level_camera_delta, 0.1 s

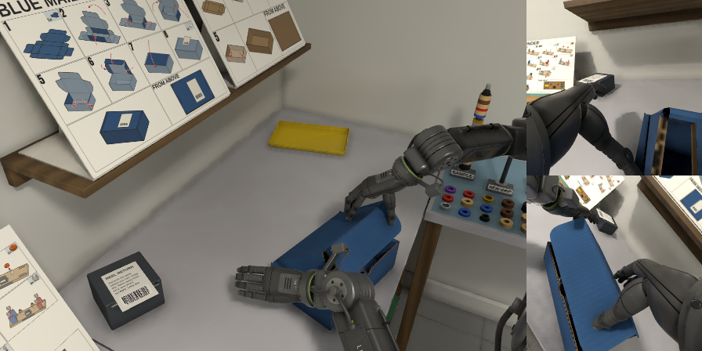R 231 579 735, -4 100 1, -99 -4 16, 74, tips 13 -4 105, 17 84 106, 3 83 105, -11 78 102, -23 78 91. L 23 656 631, -16 75 65, 97 22 -2, 81, tips 14 32 88, 18 -111 90, 3 -111 91, -10 -111 88, -26 -105 71. Base. Camera 1507, 0 54 84, 100 0 0

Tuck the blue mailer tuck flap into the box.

R500507496504508514496t499497499i501491499m500495500r500497500l500498501 L498507501500500504500t484496502i500500500m500501501r500500500l500500500 B500500500
